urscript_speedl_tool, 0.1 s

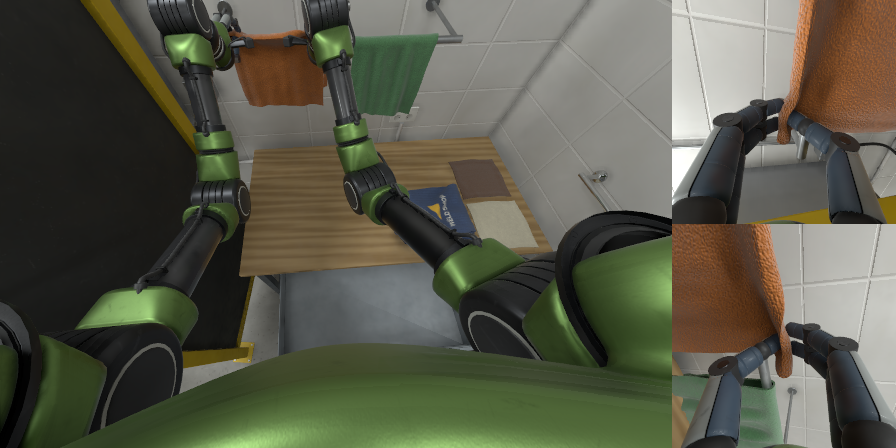R -60 293 745, -18 17 97, -2 -98 17, 2, tips 0 -9 143, 12 10 146, -12 10 145. L -272 294 728, 2 18 98, 2 98 -18, 0, tips 0 9 143, 12 -8 146, -12 -8 146. Base. Head -8 62. Camera 1749, 0 89 47, 100 0 0

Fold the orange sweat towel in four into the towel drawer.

speedl(in_tool([0.000, 0.000, 0.000, 0.00, 0.00, 0.00]), a=5) # right
rq_move(255) # right
set_thumb([0.000, 0.000, 0.000]) # right
set_index([0.000, 0.000, 0.000]) # right
set_middle([0.000, 0.000, 0.000]) # right
speedl(in_tool([0.000, 0.000, 0.000, 0.00, 0.00, 0.00]), a=5) # left
rq_move(255) # left
set_thumb([0.000, 0.000, 0.000]) # left
set_index([0.000, 0.000, 0.000]) # left
set_middle([0.000, 0.000, 0.000]) # left
set_base([0.000, 0.000, 0.00])
set_head([0.00, 0.00])
